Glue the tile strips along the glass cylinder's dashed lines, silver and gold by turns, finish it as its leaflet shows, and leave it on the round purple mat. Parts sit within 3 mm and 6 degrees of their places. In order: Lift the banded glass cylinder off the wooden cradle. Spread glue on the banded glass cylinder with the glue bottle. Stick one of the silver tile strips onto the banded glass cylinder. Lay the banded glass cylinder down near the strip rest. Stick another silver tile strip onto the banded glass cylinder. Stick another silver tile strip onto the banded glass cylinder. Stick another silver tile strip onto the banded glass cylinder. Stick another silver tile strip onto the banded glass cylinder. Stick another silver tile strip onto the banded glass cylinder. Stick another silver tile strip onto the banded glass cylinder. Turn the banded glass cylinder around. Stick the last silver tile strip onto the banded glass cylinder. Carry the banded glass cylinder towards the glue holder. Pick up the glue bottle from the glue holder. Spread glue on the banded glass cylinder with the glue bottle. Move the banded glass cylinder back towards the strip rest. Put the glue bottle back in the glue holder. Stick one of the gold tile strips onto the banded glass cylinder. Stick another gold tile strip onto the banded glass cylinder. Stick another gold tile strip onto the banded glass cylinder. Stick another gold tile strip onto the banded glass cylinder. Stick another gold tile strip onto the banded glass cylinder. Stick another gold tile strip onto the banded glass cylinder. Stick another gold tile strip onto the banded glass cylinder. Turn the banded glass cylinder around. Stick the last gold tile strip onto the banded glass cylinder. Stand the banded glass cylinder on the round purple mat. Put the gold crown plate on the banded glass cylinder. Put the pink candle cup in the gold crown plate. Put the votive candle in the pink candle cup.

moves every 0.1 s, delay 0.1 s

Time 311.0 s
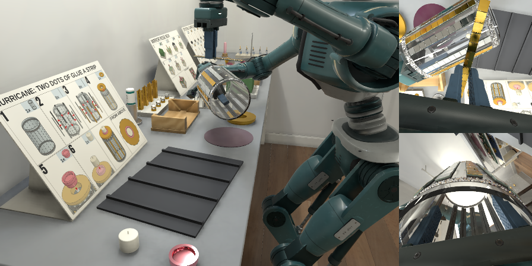C523 R516567490522501402544589511082e562571591 L509540481499600500450499414012e529496409

L525506520501536499500e496503513
L525507519501536499500
L524506518500535500500
L520505516500530500500
L515504512501522500500
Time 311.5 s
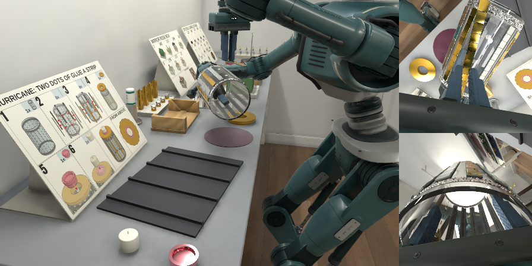C523 R516567490522501402544589511082e562571591 L521543492500600500407500463012e526498417

L509502506501512499500
hold
hold
hold
hold
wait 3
